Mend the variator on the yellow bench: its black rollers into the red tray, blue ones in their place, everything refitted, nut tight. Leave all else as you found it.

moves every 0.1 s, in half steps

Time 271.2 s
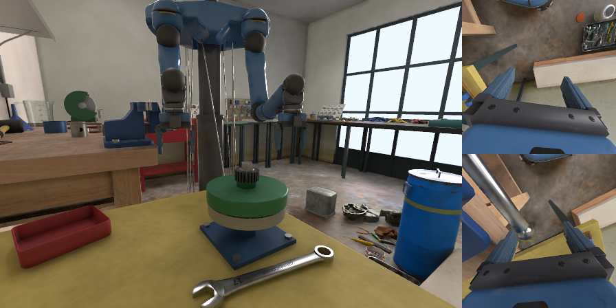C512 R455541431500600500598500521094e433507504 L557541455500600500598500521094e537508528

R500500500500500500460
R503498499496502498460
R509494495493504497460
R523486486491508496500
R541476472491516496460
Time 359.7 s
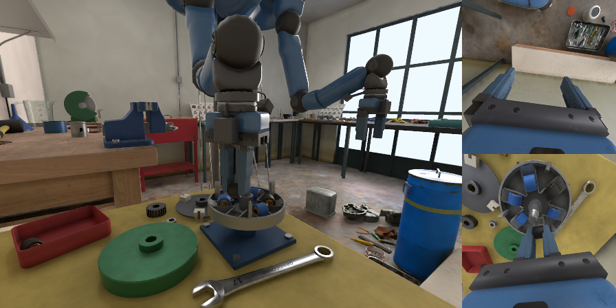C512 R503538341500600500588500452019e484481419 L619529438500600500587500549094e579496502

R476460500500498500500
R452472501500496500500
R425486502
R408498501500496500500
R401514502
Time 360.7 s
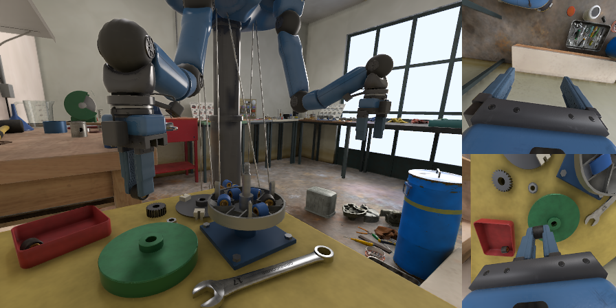C512 R458541342500600500591500459019e467484421 L620529438500600500587500549094e579496502

R405528502500496500500
R405528502499496502500
R403528501497496501500
R406528500500496500500
R414526502500496500500
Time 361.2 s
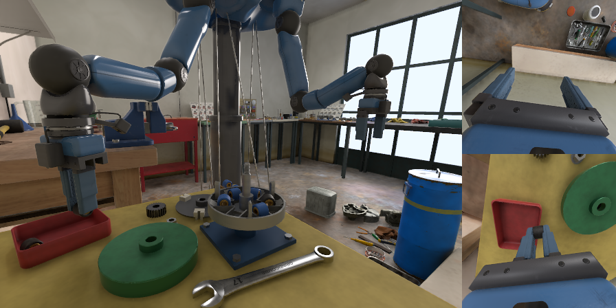C512 R432550342500600500593500462019e455481419 L619529438500600500587500549094e579496502

R425522502499496502500
R447516501
R469508502
R487502501
R497500501
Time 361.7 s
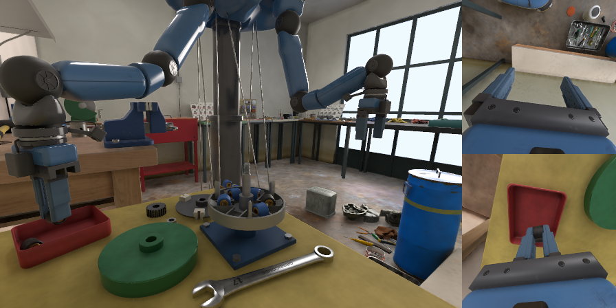C512 R422553343500600500593500464019e449477416 L619529438500600500587500549094e579496502

hold
hold
R498512499
R497526497
R497534497
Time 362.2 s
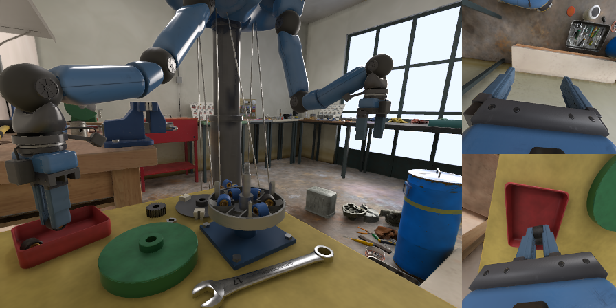C512 R421557342500600500593501464019e448475414 L619529438500600500587500549094e579496502

R498538499
R500530500
R500518500
hold
R499502502500498500510
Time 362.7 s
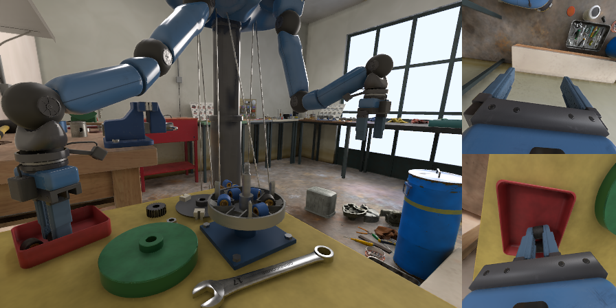C512 R421563342499600500593501464019e447471410 L619529438500600500587500549094e579496502

R499500502500498500506
hold
hold
hold
hold
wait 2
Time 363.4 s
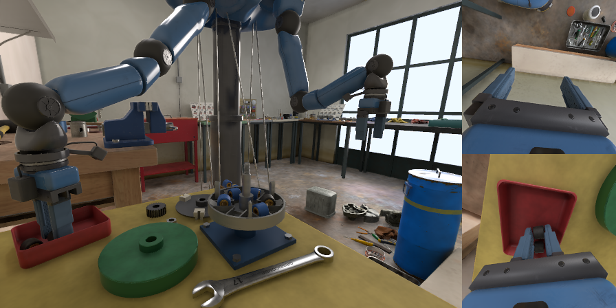C512 R421563342499600500593501464025e447471410 L619529438500600500587500549094e579496502

R500486500
R504472502500502500500
R522468514500508500500
R545470531500514500500
R569478548500516500500
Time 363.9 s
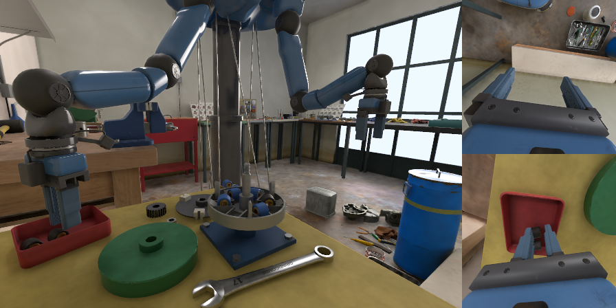C512 R426557345499600500591501459025e452480419 L619529438500600500587500549094e579496502

R584488557500518500505
R589496561500518500500
R589500561501520498500
R589502561501520498500
R590502559500518500500
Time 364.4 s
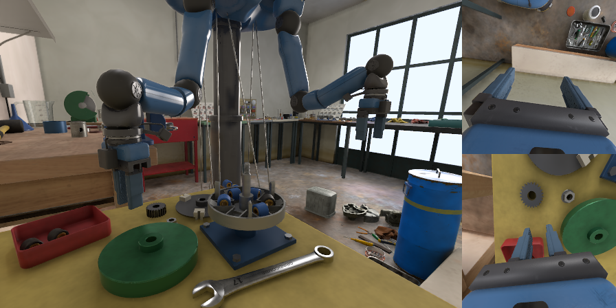C512 R450555361499600500583500444030e464494440 L620529438500600500587500549094e579496502

R590502559500518500500
R589502561501520498500
R589500561501520498500
R587500560501518498500
R587500560501518498500
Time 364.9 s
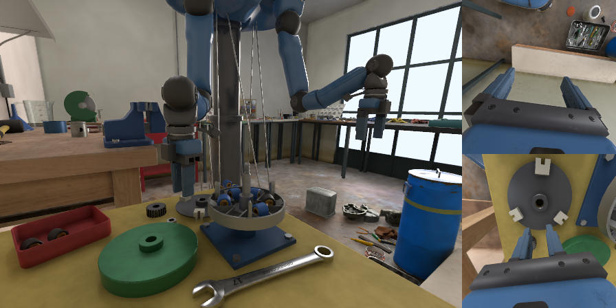C512 R474555378499600500571500430030e471499458 L619529438500600500587500549094e579496502

R588500558500518500500
R588502558500518500500
R586502557501518498500
R581500555501518498500
R572500549501516498500
